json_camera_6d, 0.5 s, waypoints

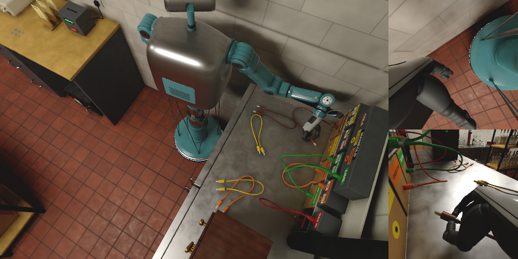R 618 59 1229, 25 84 48, -94 33 -9, 3, tips 18 34 106, 18 59 108, 7 44 66. L -151 -266 1882, -24 91 35, -16 32 -94, 96, tips 15 12 123, 21 -106 124, 4 -106 125. Base. Camera 2282, -5 -39 -92
{"right": {"position": [0.618, 0.059, 1.229], "rotation": [0.229, 0.431, -0.873, -0.941, 0.326, -0.086], "gripper": 0.003, "thumb": [0.018, 0.034, 0.106], "index": [0.018, 0.059, 0.108], "middle": [0.007, 0.044, 0.066]}, "left": {"position": [-0.151, -0.266, 1.882], "rotation": [0.958, 0.280, -0.064, -0.155, 0.317, -0.936], "gripper": 0.096, "thumb": [0.015, 0.012, 0.123], "index": [0.021, -0.106, 0.124], "middle": [0.004, -0.106, 0.125]}, "base": [0.000, 0.000, 0.000]}

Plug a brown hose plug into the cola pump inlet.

{"right": {"position": [0.616, 0.050, 1.214], "rotation": [0.282, 0.421, -0.862, -0.918, 0.379, -0.115], "gripper": 0.000, "thumb": [0.018, 0.039, 0.104], "index": [0.019, 0.052, 0.105], "middle": [0.007, 0.045, 0.063]}, "left": {"position": [-0.151, -0.266, 1.882], "rotation": [0.958, 0.280, -0.064, -0.155, 0.317, -0.936], "gripper": 0.096, "thumb": [0.015, 0.012, 0.123], "index": [0.021, -0.106, 0.124], "middle": [0.004, -0.106, 0.125]}, "base": [0.000, 0.000, 0.000]}
